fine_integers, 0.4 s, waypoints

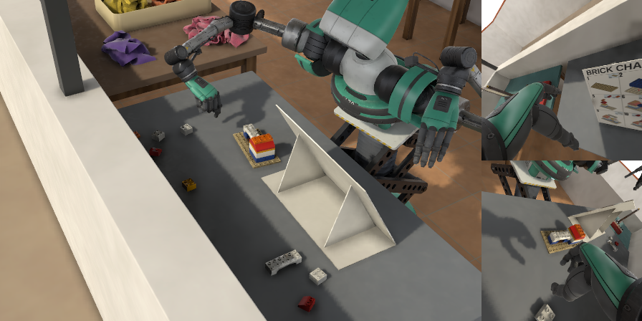R 498 -324 86, -1 1 -100, -38 92 1, 26, tips 15 18 124, 15 75 125, 6 44 75, -10 40 66, -21 39 59. L 390 423 338, 0 0 -100, -91 -42 0, 96, tips 15 12 123, 21 -106 124, 4 -106 125, -13 -107 122, -28 -104 102. Base. Camera 1432 1006 1189, -49 -60 -63, -78 63 0
49791,-32445,8637,6151,-30743,-209,2648,1493,1811,12412,1485,7536,12524,631,4381,7454,-976,4006,6582,-2095,3931,5922,38972,42273,33801,-26473,16890,-9,9600,1506,1199,12308,2111,-10566,12423,397,-10620,12530,-1255,-10690,12154,-2813,-10440,10220,0,0,0

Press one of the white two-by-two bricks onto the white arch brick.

55397,-37422,6603,535,-31409,-145,2656,1507,1798,12414,1470,7542,12519,625,4378,7507,-980,4012,6580,-2155,3945,5900,39014,42284,33731,-26477,16892,13,9600,1502,1196,12309,2112,-10564,12424,397,-10617,12530,-1257,-10692,12153,-2815,-10438,10221,-3,-20,1
